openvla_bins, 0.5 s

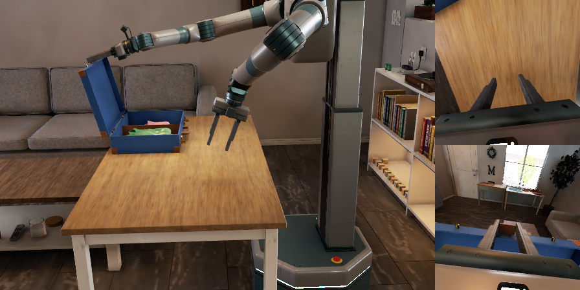R -580 -396 2200, -96 28 8, -1 -32 95, 44. L 3 -2 1792, -32 90 29, 95 30 11, 60. Base. Camera 701, -2 -95 -32

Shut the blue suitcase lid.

191 117 126 128 130 122 75 128 128 128 128 128 128 120 128 128 128
